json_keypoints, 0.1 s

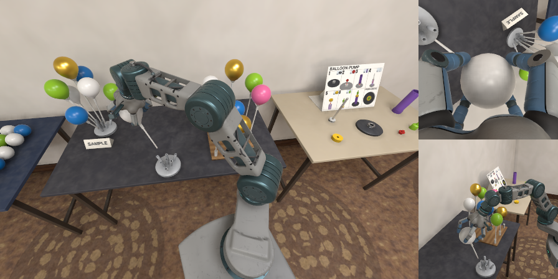R 672 254 1093, 49 21 -84, 86 2 51, 90, tips 0 -54 157, 54 0 157, 0 54 157, -55 0 157. Base. Camera 13 135 1565, 62 -23 -75, -34 -94 0
{"arm": {"points": [612.8, 228.1, 1193.9, 624.5, 252.8, 1064.8, 719.1, 254.7, 1120.4], "thumb": [0.0, -54.3, 156.9], "index": [54.1, 0.0, 157.2], "middle": [0.0, 54.4, 157.4], "ring": [-54.7, 0.0, 157.2]}, "base": [0.0, 0.0, 0.000]}

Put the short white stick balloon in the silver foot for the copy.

{"arm": {"points": [647.2, 265.1, 1182.3, 652.3, 284.3, 1054.8, 738.2, 292.5, 1094.9], "thumb": [0.0, -38.6, 154.2], "index": [29.7, 0.0, 152.2], "middle": [0.0, 28.8, 152.3], "ring": [-30.1, 0.0, 152.2]}}
